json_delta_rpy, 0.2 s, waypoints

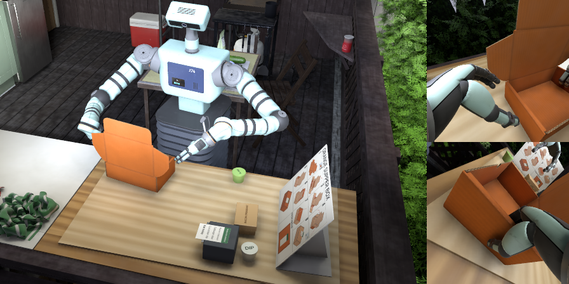R 535 -129 40, 0 3 -100, -1 100 3, 4, tips 13 31 102, 18 48 104, 3 48 103. L 503 180 161, -4 -70 -71, -100 7 -1, 66, tips 12 0 105, 18 -78 105, 3 -79 106. Base. Camera 1875 840 1263, -77 -30 -56, -38 92 4

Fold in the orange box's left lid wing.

{"right": {"position": {"x": -0.1, "y": 0.0, "z": -1.7}, "rotation": {"roll": 0.0, "pitch": 0.2, "yaw": 0.1}, "grip": 0.00, "thumb": {"thumb_x": 2.7, "thumb_y": 23.3, "thumb_z": -11.3}, "index": {"index_x": -0.9, "index_y": -14.8, "index_z": -7.0}, "middle": {"middle_x": 1.0, "middle_y": -10.0, "middle_z": -6.0}}, "left": {"position": {"x": 33.8, "y": 26.6, "z": 3.5}, "rotation": {"roll": -10.6, "pitch": 0.6, "yaw": 5.3}, "index": {"index_x": 0.0, "index_y": 0.5, "index_z": 0.0}, "middle": {"middle_x": 0.0, "middle_y": 0.3, "middle_z": 0.0}}}
